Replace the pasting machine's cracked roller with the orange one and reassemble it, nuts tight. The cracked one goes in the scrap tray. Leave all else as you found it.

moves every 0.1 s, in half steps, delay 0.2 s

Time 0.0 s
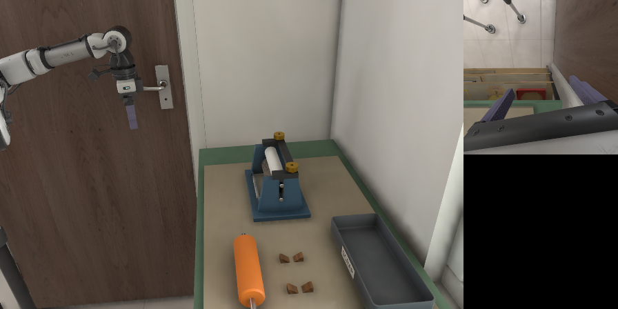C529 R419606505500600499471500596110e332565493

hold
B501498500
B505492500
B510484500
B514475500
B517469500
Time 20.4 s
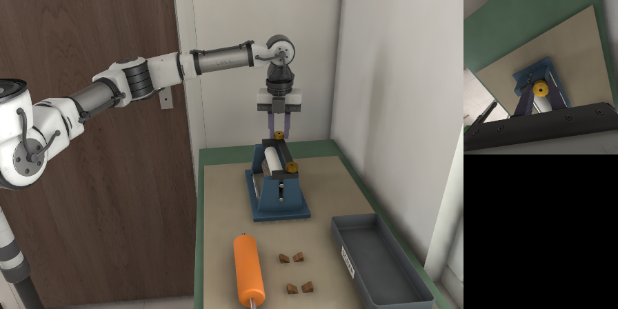C529 R524613480499600500600501492028e436562468

R500498500498390496500
R500498500498390496500e496494502
R500498500499390498500
R500498500501392497500
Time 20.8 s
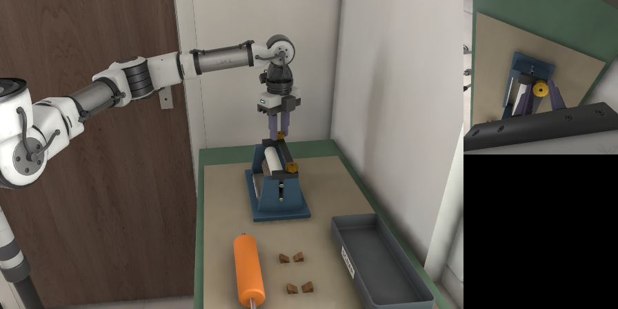C529 R524613480499600500574501567028e436563468

R500498500501392497500e496500502
R501498502499390498500
R501498502499390498500e500498500
R501498502498390496500
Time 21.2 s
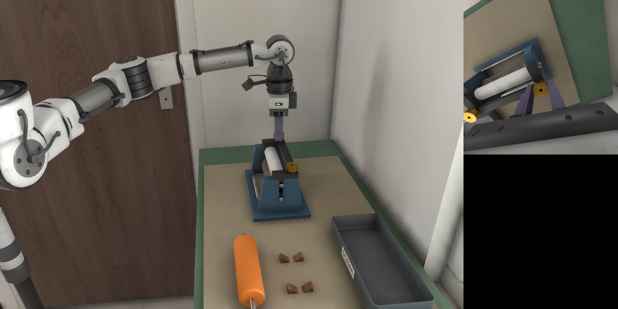C529 R524613480499600500502500600028e435562468

R501498502498390496500e496496502
R501498502498390496500
R501498502499390498500
R501498502498390496500e496498502
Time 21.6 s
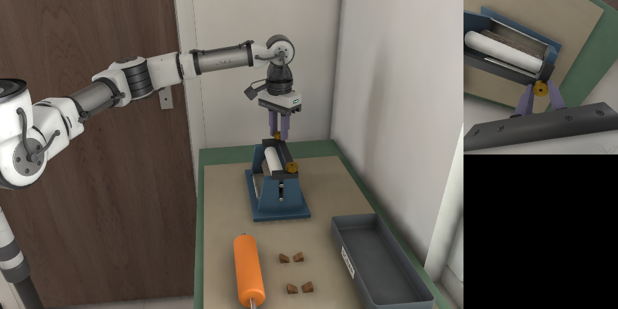C529 R524613480499600500428500569028e436562468

R501498502498390496500
R501498502498392496500
R501498502498392496500e496498502
R501498502498390496500
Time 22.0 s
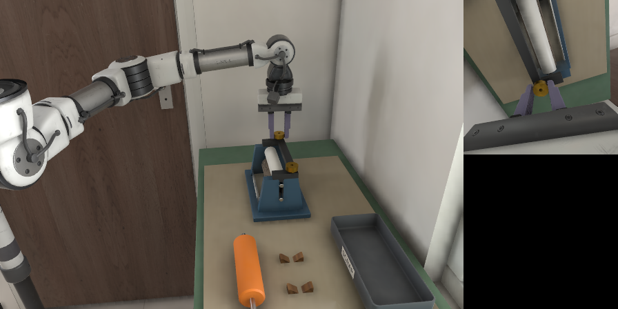C529 R524612480499600500400499495028e436562468

R499498503501390497500e496498502
R499498503501394497500
R499498503501414497500e496496502
R499498503501438497510
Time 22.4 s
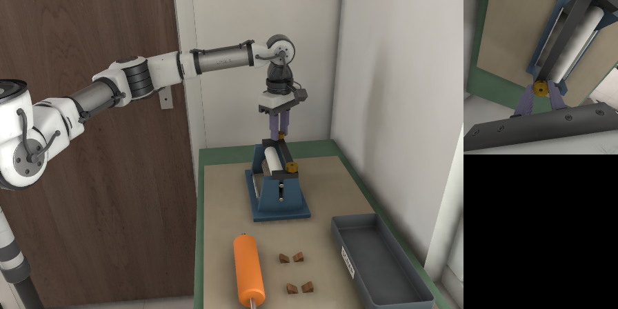C529 R524612480499600500435499424028e436562468

R499498503501466497500
R498498501501492497500
R498498501502514499500
R500500500502534499500
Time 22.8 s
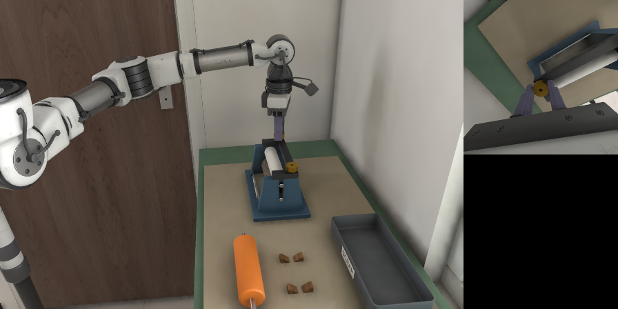C529 R524612480500600500478499402028e436562468

R502500499500566500500e502494499
R500502500501594502500
R500500500503606501500
R500500500503608501500e498500501
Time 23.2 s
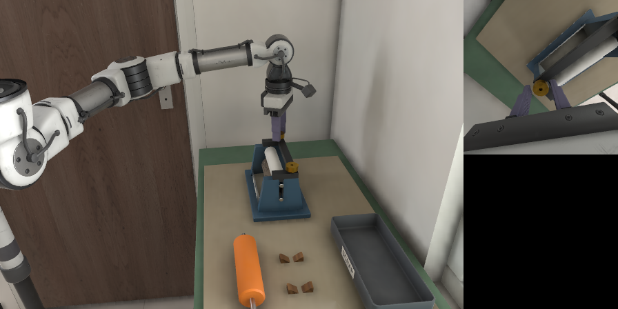C529 R524612480500600500453500412038e435562468

R500500500501608502500
R500500500501610502500e502496499
R500502500501610502500
R500498500503608501500
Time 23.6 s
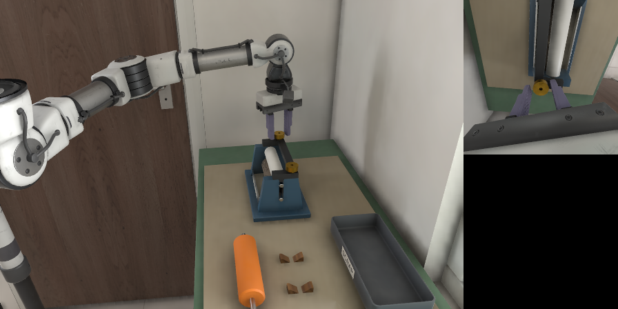C529 R524612480500600500404500472038e435562468

R499500498501608502500e500500500
R500500500501610502500
R501500502503610501500e500498500
R500502500503610501500
